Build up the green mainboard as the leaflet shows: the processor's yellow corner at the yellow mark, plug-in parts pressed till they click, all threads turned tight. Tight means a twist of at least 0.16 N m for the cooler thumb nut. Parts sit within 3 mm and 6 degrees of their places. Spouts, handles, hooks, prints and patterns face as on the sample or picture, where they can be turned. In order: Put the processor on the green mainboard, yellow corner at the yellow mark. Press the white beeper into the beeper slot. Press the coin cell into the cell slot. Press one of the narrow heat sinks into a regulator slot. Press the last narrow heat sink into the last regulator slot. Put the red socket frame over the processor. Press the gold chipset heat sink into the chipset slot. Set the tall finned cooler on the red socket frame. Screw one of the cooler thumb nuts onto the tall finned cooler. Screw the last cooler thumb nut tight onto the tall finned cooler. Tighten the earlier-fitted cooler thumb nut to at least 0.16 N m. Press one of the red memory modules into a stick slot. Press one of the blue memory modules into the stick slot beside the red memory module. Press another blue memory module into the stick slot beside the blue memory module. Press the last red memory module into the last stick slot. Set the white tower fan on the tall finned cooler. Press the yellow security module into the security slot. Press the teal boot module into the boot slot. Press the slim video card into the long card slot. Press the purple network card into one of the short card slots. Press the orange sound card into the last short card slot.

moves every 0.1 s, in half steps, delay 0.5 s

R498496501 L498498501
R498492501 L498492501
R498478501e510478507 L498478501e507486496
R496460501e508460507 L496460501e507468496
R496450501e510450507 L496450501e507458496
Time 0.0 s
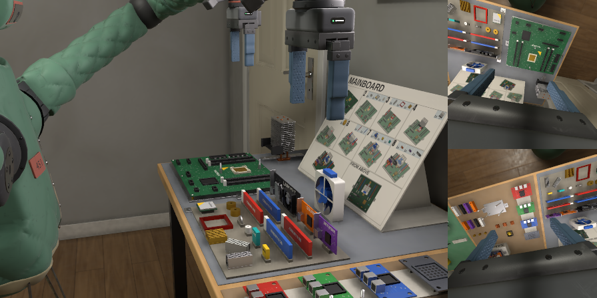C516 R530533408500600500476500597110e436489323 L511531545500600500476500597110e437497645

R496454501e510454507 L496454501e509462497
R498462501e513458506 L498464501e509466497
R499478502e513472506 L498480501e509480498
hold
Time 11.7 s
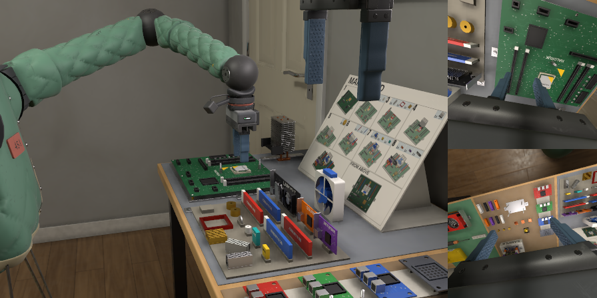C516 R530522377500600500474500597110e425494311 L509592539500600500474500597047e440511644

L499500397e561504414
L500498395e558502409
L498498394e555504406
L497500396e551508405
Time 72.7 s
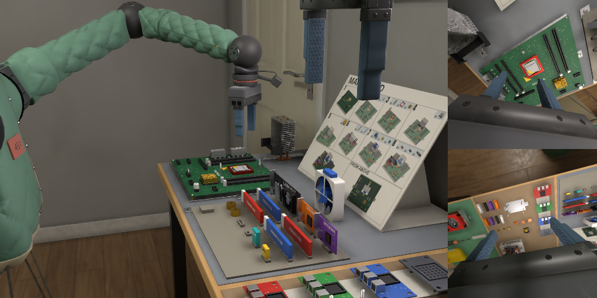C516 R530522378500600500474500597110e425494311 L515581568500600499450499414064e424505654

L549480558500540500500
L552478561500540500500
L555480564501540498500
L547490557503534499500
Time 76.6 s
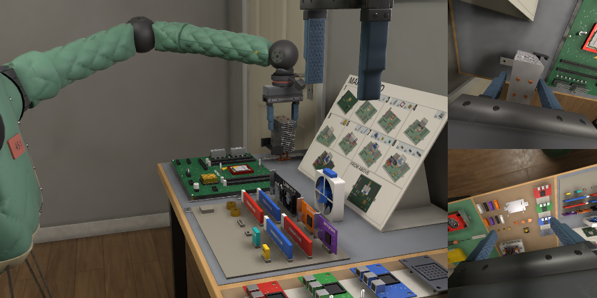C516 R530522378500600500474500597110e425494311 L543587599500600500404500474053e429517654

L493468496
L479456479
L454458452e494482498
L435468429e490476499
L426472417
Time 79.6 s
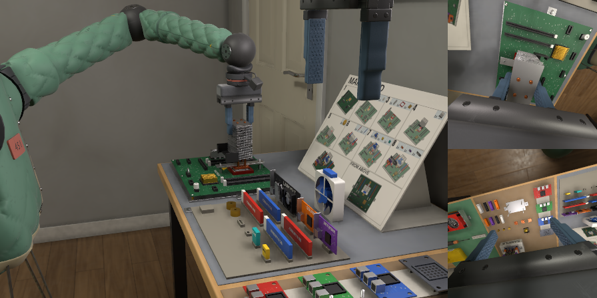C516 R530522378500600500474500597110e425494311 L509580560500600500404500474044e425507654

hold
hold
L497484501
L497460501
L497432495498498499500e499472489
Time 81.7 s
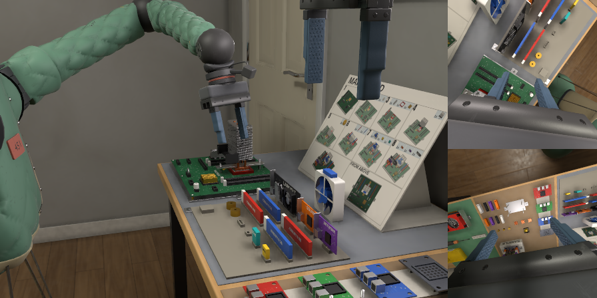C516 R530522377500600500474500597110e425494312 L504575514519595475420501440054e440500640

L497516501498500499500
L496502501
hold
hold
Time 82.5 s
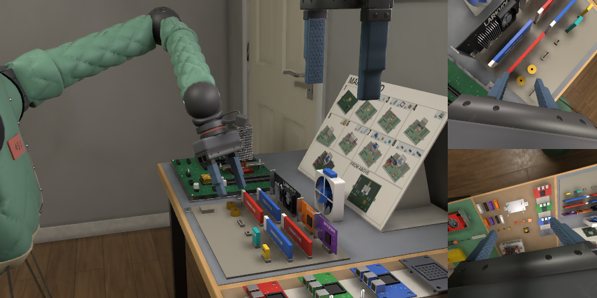C516 R530522378500600500474500597110e425494312 L503599502530591470429500429054e451510633

hold
hold
L497504501
L497518501
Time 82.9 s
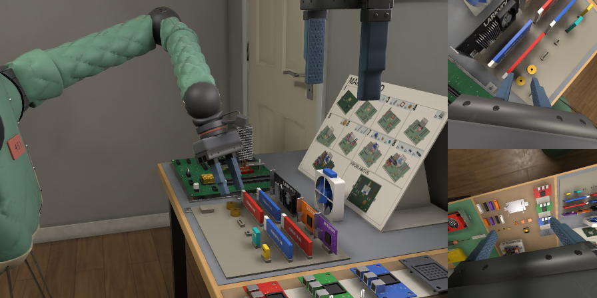C516 R530522377500600500474500597110e425494312 L503599502530591470429500429030e451510633

L496528501
L495528503
L495526503
L496522501e513516492
L496516501e511510491
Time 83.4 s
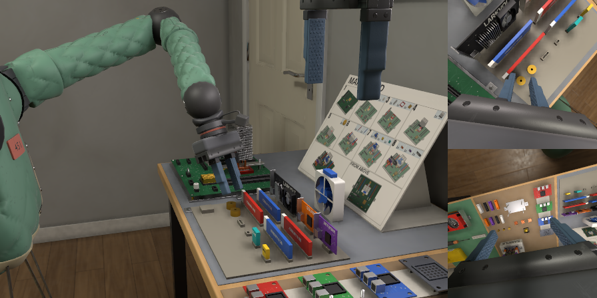C516 R530522377500600500474500597110e425494312 L503599502530591470429500429030e451510633

hold
hold
hold
hold
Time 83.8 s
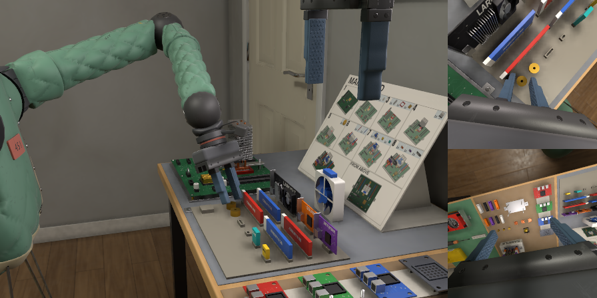C516 R530522378500600500474500597110e425494312 L503605502530591470429500429030e452514633

L499498502500500500470
hold
hold
hold
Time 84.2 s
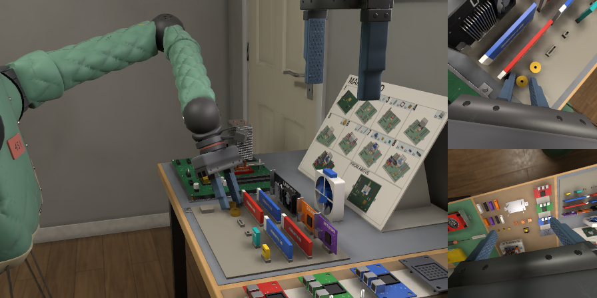C516 R530522378500600500474500597110e425494311 L503608502530591470429500429030e453515633

L497484503500498500500
L496458507500494500500
L496440526501486498500
L494440553500474500500e459466529
L492448571500464500500e452472537
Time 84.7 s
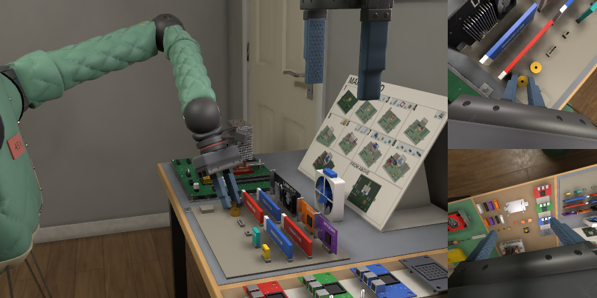C516 R530522378500600500474500597110e425494311 L503608502530591470429500429021e453515633

L489460574500460500500e456480532
L491466573500458500500e459482531
L493472569500460500500e463486524
L493470567500460500500e464486522
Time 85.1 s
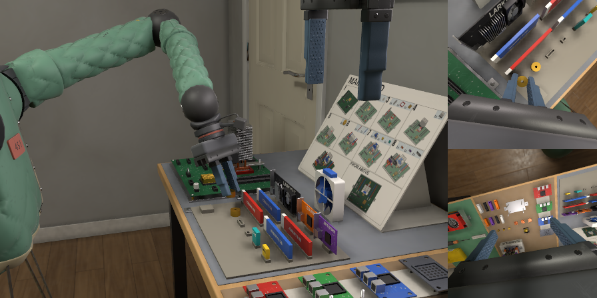C516 R530522377500600500474500597110e425494311 L503600506532591473435500424021e450511634

L492472565500460500500e466488521
L490472566502460501500e466486523
L489476568502460501500e469492519
L490478570500460500500e466494521
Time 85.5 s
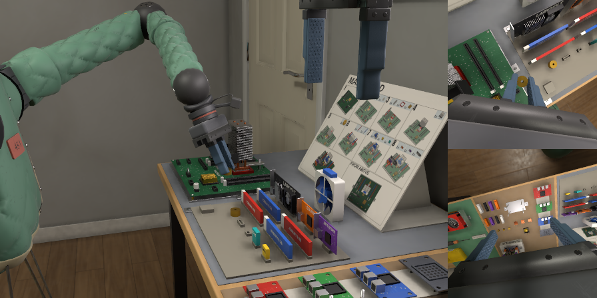C516 R530522378500600500474500597110e425494311 L501592521539591482459499409021e439506643

L490482577500460500500e463498524
L488500578500460500500e467508525
L487524580500460500500e473522525
L490544564502470501500e487528521
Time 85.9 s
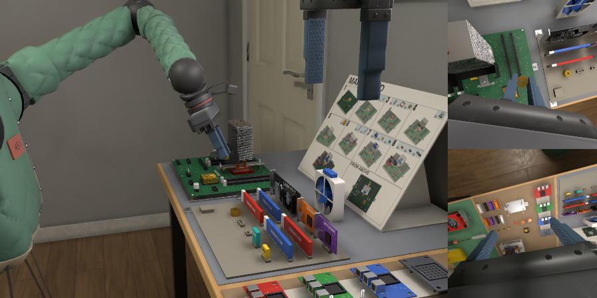C516 R530522378500600500474500597110e425494311 L500587534542591494487500401021e430502649

L493548536502486501500e506528508
L496538513e512522502
L497516503
hold
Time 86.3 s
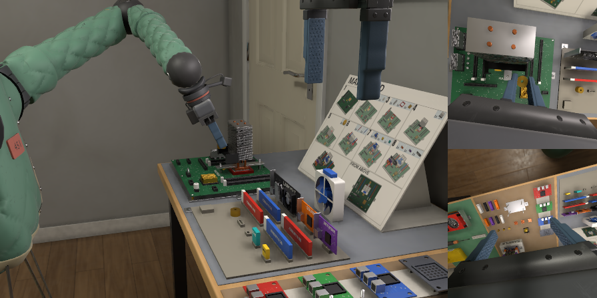C516 R530522378500600500474500597110e425494311 L498585550542591506516499401021e421502655

hold
hold
L500506500
L500514500
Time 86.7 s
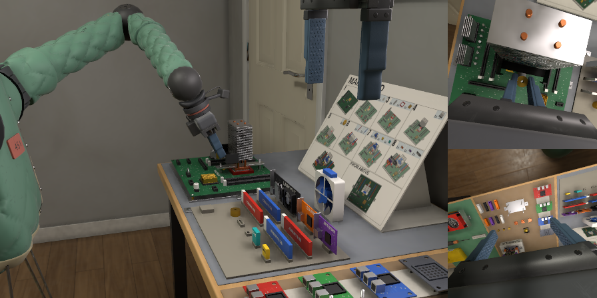C516 R530522378500600500474500597110e425494311 L497594557540591511526500403021e419507658

L500516500
L497514501
L497510501
L496508501
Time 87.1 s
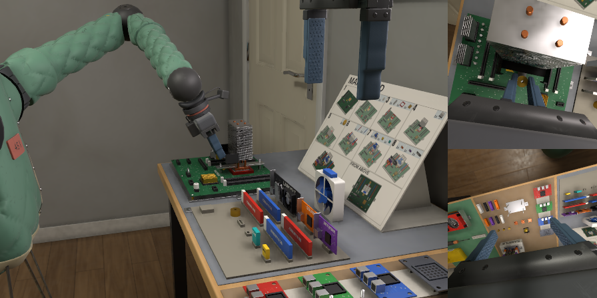C516 R530522378500600500474500597110e425494311 L497594557541591511526500403021e419507658

L497506501
L497504501
L500500500
hold
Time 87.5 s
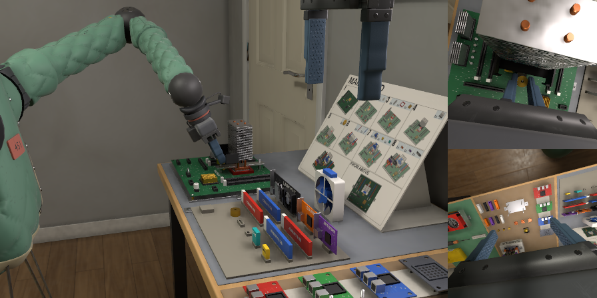C516 R530522378500600500474500597110e425494312 L497598557540591511526500403021e420509658

hold
L497498501
hold
hold
hold
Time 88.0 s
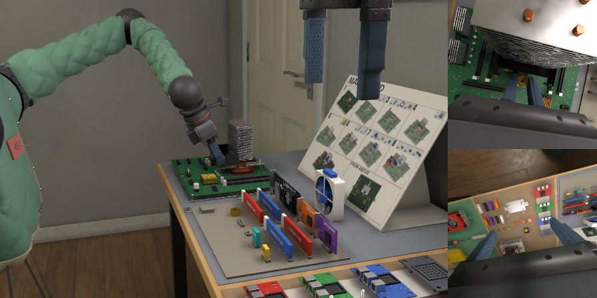C516 R530522378500600500474500597110e425494312 L497599557540591511526500403020e421510658

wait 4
L497498501500500500510
L497498501500500500504
L494498498
L478498489
L474498483
L508498494
L540498506e518502491
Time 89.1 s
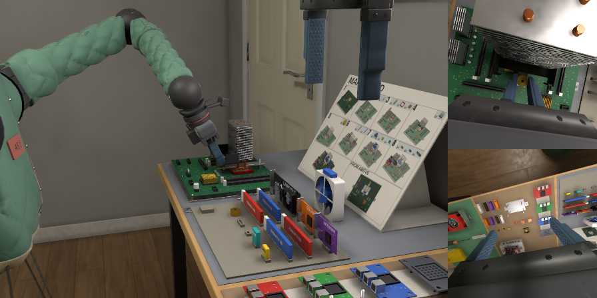C516 R530522378500600500474500597110e425494312 L497599557540591511526500403024e421510658

L539498517e504504499
L507498517499502497500e489506509
L465498506e481508513
L442496492e489506507
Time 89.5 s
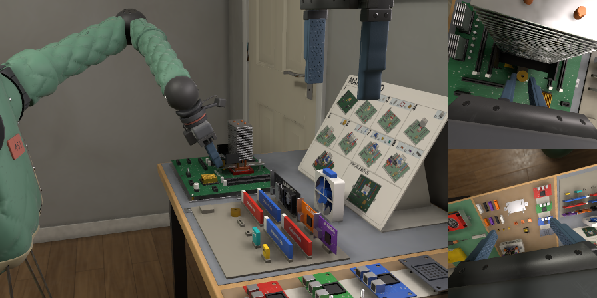C516 R530522378500600500474500597110e425494312 L494600556541591512526501403025e421510658

L455496484e505498497
L489496482
L535500494
L557500512
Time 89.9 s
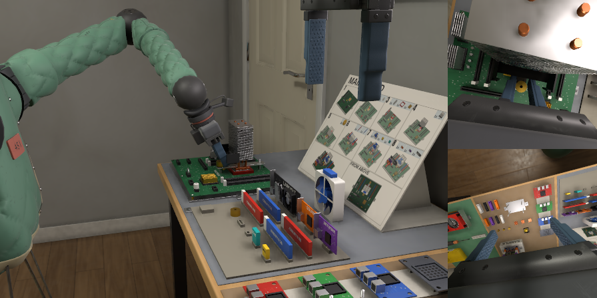C516 R530522377500600500474500597110e425494311 L499600558540591511526501403025e421510658

L544498520e504506499
L507498517e489504509
L462496507e482504511
L442498492e489502507
